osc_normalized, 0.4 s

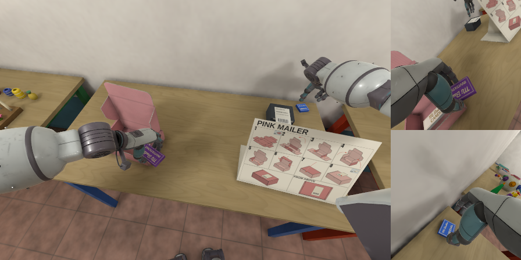R 693 -758 873, 11 -1 -99, -3 -100 1, 75, tips 21 11 153, 30 106 155, 6 106 155. L 463 115 916, 0 0 -100, -69 72 0, 52, tips 21 -21 153, 30 -93 154, 6 -94 154. Base. Head -9 54. Camera 109 -12 1532, 58 -9 -81, -16 -99 0

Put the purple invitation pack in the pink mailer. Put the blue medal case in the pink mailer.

[0.011, -0.004, -0.023, 0.008, 0.029, -0.014, -0.26, 0.000, 0.000, 0.000, 0.000, 0.000, 0.000, 0.000, 0.000, 0.000, 0.370, 0.437, -0.039, 0.002, -0.006, 0.414, 0.37, 0.000, 0.000, 0.000, 0.000, 0.000, 0.000, 0.000, 0.000, 0.000, 0.000, 0.000, 0.000, 0.000, 0.000]
